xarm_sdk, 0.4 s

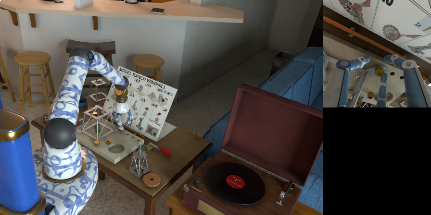R 581 38 59, 0 -1 -100, -28 -96 1, 49, tips 0 -27 147, 24 14 147, -24 36 147. Base. Camera -655 -642 1009, 81 30 -51, 39 -92 8
arm.set_servo_cartesian([580.5, 38.3, 59.3, 179.5, -0.3, -16.2])
arm.set_gripper_position(296)
arm.move_thumb(0.0, -27.4, 146.8)
arm.move_index(23.6, 14.0, 146.7)
arm.move_middle(-23.6, 36.2, 147.0)
base.move(0.0, 0.0, 0.0)

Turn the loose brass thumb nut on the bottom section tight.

arm.set_servo_cartesian([574.7, 41.7, 57.7, 180.2, -0.2, -16.8])
arm.set_gripper_position(216)
arm.move_thumb(0.0, -27.4, 146.9)
arm.move_index(24.1, 14.4, 146.5)
arm.move_middle(-21.7, 2.4, 143.7)
base.move(0.0, 0.2, 0.1)
